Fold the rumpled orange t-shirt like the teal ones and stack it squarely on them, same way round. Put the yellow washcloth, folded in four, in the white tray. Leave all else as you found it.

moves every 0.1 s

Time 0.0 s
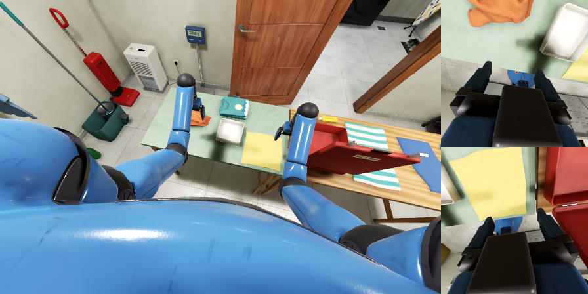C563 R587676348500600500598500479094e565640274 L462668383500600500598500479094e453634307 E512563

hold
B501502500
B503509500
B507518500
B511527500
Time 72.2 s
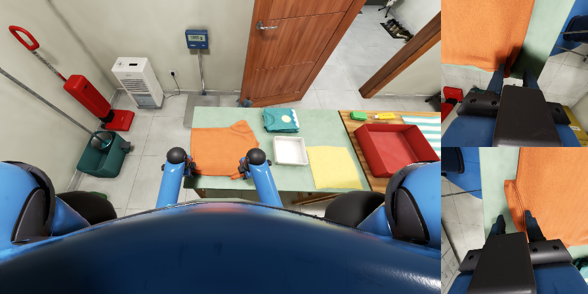C564 R529692305494600502470496595044e556649231 L459692308506600503499503400042e441649230 E500563

R499509500 L505509500
R500510498 L503510499
R500510499500500500500 L502510499
R501508499 L501509499
R500506501 L501507500
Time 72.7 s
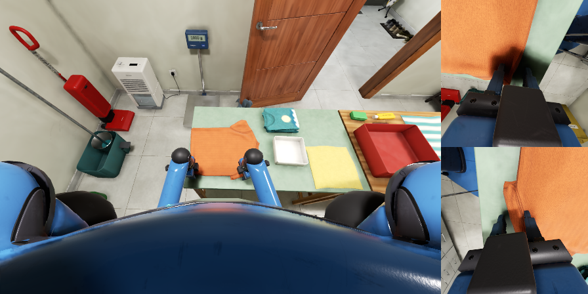C564 R529698306495600498470500595041e556649231 L461698308505600500499500400042e441649231 E500563

hold
hold
hold
hold
R500501500499500500493 L500501501500500500492
hold
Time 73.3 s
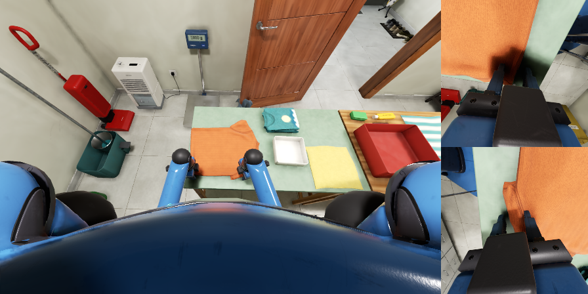C564 R529698306495600498470500595041e556650231 L461699308505600500499500400041e441649230 E500563

hold
R500501500500500500500 L500500501
hold
hold
R500501499499500500493 L500500500500500500494
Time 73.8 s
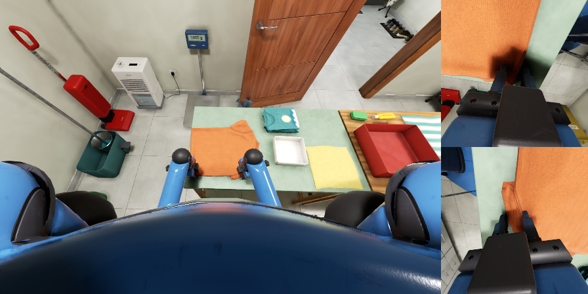C564 R529698306495600499470500595034e556649231 L461699308505600500499500400033e441649231 E500563

R500501500 L500500501
R500501502500500500490 L500501502500500500490
R500501502500500500490 L500501503500500500490
R499501502499500500494 L500500504500500500494
R499501503 L500500504
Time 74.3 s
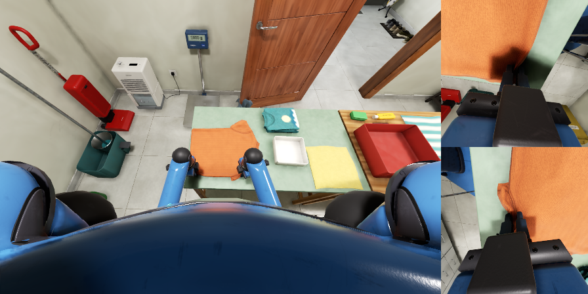C564 R528698307494600499470500595012e556650232 L461699309505600500499500400012e441650232 E500563

R499501503500500499496 L500500504500500500496
R499501503 L500500503
R499501503 L500500503500500500503
hold
R500501501499500500503
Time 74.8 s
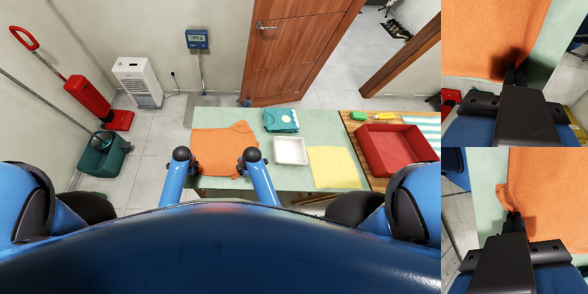C564 R528698308495600499470500595006e555650234 L461699311505600500499500400007e441650233 E500563

R500501500500500500495 L500501500500500500495
hold
R500501501 L500500501
hold
hold
